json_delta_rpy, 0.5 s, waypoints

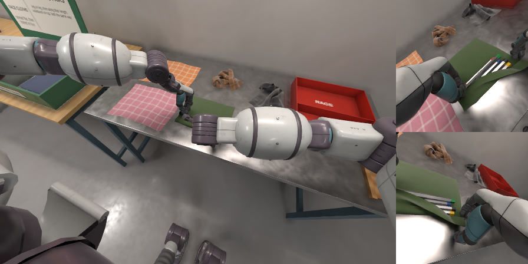R 526 69 24, 1 1 -100, 90 -43 1, 54, tips 22 21 153, 30 95 155, 6 95 155. L 591 279 51, -30 -7 -95, -92 28 27, 0, tips 21 -57 150, 26 -69 154, 5 -66 153. Base. Head 24 57. Camera 197 28 584, 49 22 -84, 41 -91 0

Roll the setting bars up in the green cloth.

{"right": {"position": {"x": -1.9, "y": 3.9, "z": 0.4}, "grip": 0.35, "thumb": {"thumb_x": 0.1, "thumb_y": 6.7, "thumb_z": -0.1}, "index": {"index_x": 0.0, "index_y": -7.4, "index_z": -0.2}, "middle": {"middle_x": 0.0, "middle_y": -7.4, "middle_z": -0.2}}, "left": {"position": {"x": 0.0, "y": 0.2, "z": 0.0}, "thumb": {"thumb_x": 4.0, "thumb_y": -20.6, "thumb_z": -9.4}, "index": {"index_x": 2.2, "index_y": 20.2, "index_z": -8.9}, "middle": {"middle_x": 0.7, "middle_y": 7.0, "middle_z": -3.3}}, "head": {"pan": -0.1, "tilt": 0.0}}
